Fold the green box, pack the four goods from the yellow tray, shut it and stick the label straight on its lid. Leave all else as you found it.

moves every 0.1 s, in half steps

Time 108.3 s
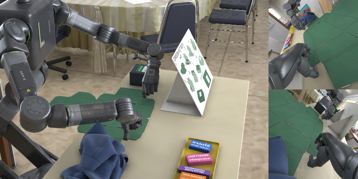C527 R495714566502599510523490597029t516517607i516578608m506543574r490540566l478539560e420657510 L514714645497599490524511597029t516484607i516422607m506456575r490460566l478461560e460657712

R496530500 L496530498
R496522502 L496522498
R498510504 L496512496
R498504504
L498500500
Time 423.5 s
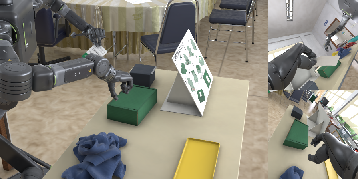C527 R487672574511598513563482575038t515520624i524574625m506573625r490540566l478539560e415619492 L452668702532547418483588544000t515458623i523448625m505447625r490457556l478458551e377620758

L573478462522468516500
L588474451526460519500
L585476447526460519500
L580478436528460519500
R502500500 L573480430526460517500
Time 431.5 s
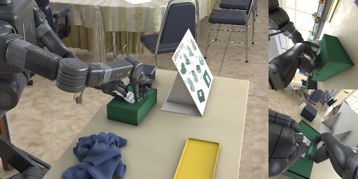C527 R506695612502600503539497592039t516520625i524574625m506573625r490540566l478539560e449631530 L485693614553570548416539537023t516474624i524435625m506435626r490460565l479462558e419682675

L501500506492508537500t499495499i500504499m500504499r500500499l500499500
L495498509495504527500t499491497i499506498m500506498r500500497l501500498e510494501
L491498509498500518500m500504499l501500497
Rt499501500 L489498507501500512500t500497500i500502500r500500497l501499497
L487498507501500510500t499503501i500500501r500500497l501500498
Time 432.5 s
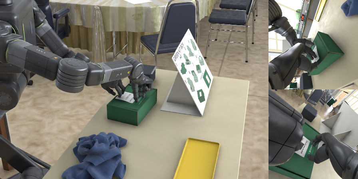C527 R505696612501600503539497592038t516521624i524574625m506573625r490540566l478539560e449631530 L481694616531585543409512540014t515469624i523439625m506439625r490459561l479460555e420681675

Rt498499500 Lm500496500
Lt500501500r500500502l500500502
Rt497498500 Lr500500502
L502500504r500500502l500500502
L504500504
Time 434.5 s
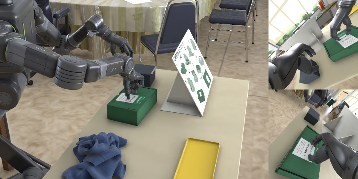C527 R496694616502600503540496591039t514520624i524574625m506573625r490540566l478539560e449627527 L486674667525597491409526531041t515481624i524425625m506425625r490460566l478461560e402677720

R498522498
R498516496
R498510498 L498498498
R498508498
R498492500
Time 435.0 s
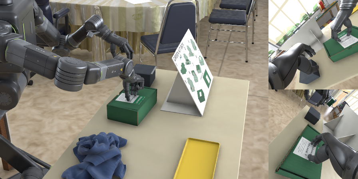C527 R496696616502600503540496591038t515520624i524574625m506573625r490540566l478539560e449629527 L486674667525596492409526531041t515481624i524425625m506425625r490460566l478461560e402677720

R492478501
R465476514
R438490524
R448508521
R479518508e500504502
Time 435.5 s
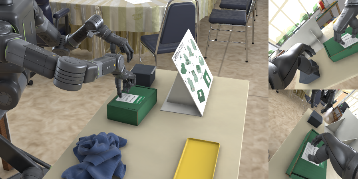C527 R487694620502600503540496591039t515520624i524574625m506573625r490540566l478539560e448628526 L486674667525596492409526531041t515481624i524425625m506425625r490460566l478461560e402677720

R496522500
R500518498
hold
R498506498
R498488498
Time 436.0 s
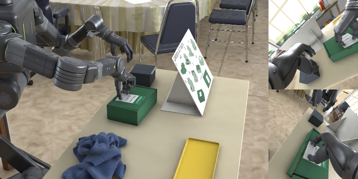C527 R487696620502600503540496591039t515520624i524574625m506573625r490540566l478539560e448628527 L486674667525597492409526531041t515481624i524425625m506425625r490460566l478461560e402677720

R500468498
R500468500
R498484500
hold
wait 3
L496498498
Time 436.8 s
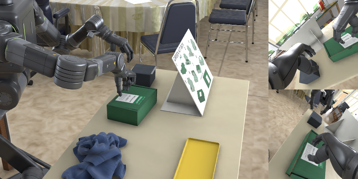C527 R487692620502600503540496591039t515520624i524574625m506573625r490540566l478539560e448626526 L486675667525597492409526531041t515481624i524425625m506425625r490460566l478461560e402677720

L494496497
hold
R498498498
hold
hold
R490460477t500499500i500501500m500501500
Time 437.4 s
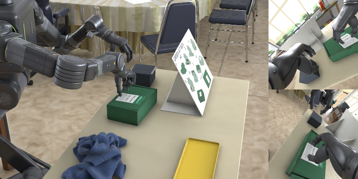C527 R487691620501600503540496592039t515520624i524574625m506573625r490540566l478539560e448626526 L486674667525597492409526531041t515481624i524425625m506425625r490460566l478461560e402677720

R481424452t500497500i500503500m500503500
R474422424t500496500i500504500m500504500e459454430
R468444407t500497500i500502500e444462419
R465464395t500496500i500504500m500504500
R466478399 L500498500
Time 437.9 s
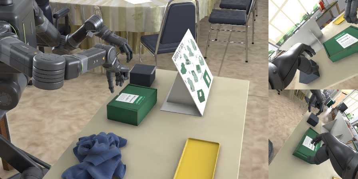C527 R480676598502600504540496591049t515515624i524579625m507579625r490540566l478539560e436617508 L486674667525597492409526531041t515481624i524425625m506425625r490460566l478461560e402677720

R477488436
R491496475
hold
hold
hold
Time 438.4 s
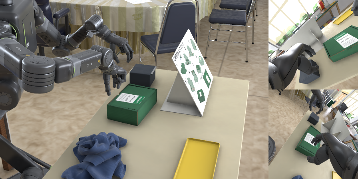C527 R478675592502600504540496592051t515514624i524580625m507580625r490540566l478539560e429617502 L486674667525597492409526531041t515481624i524425625m506425625r490460566l478461560e402677720

hold
R498498500
hold
hold
hold
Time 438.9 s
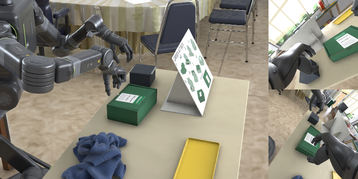C527 R478675592502600504540496591051t515514624i524580625m507580625r490540566l478539560e429617502 L486674667525597492409526531041t515481624i524425625m506425625r490460566l478461560e402677720

hold
hold
hold
hold
hold
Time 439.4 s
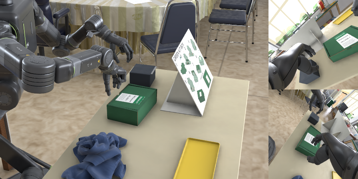C527 R478675592502600504540496592051t515514624i524580625m507580625r490540566l478539560e429617502 L486674667525597492409526531041t515481624i524425625m506425625r490460566l478461560e402677720

done
